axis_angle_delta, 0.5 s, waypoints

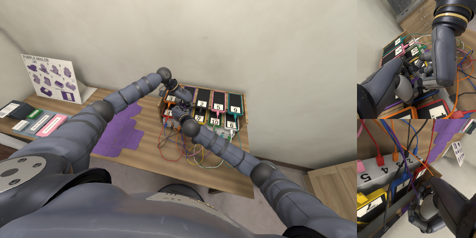R 552 91 168, 96 -12 -26, 0 91 -42, 0, tips 17 40 106, 20 50 107, 6 45 62, -10 43 56, -22 42 51. L 556 88 160, -6 -4 -100, -5 100 -4, 1, tips 17 -35 106, 18 -57 109, 6 -45 63, -10 -43 56, -22 -42 51. Base. Head 14 55. Camera 120 17 691, 56 14 -82, 24 -97 0

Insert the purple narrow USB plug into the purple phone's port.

right position: 0.2 0.1 0.0; rotation: -0.50 0.84 -0.22 0.2; thumb: 0.2 0.9 -0.5; index: 0.2 -0.9 -0.5; middle: 0.0 0.0 0.0; ring: 0.1 0.1 0.0; little: 0.0 0.0 0.0
left position: 0.1 0.0 0.1; rotation: -0.25 0.95 -0.19 0.4; gripper: 0.1; thumb: 0.2 -2.1 -1.4; index: 0.5 2.1 -1.6; middle: 0.0 0.0 0.0; ring: 0.0 0.0 0.0; little: 0.0 0.0 0.1
base: 0.0 0.0 0.0
head: 0.1 0.0
